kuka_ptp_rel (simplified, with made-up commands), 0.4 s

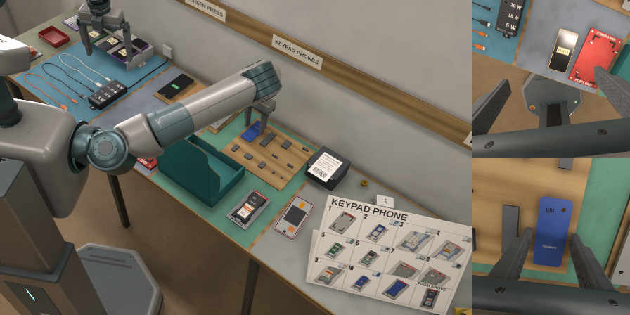R joints -60 125 20 84 -62 50 -143, 582 -573 35, 0 0 -100, 48 88 0, 57. L joints 111 8 -85 93 112 -96 88, 518 -66 348, 0 0 -100, 0 -100 0, 128. Torso joints 705. Base. Camera -593 -632 1279, 63 7 -77, 16 -99 5

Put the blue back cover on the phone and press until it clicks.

R: PTP_REL {A1 -0.61, A2 0.10, A3 0.03, A4 -0.01, A5 -0.08, A6 -0.60, A7 0.14}
L: PTP_REL {A1 0.02, A2 0.03, A3 0.02, A4 0.09, A5 0.01, A6 0.01, A7 0.06}
